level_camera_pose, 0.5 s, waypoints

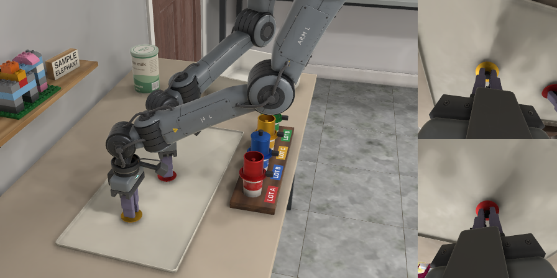R -124 802 1140, 0 100 0, -25 0 97, 13. L -203 802 967, 0 100 0, 28 0 96, 13. Base. Camera 830, 0 52 85, 100 1 0
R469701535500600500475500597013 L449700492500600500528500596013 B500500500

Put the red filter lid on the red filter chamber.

R475687532500600500472500596009 L457691487500600500528500596008
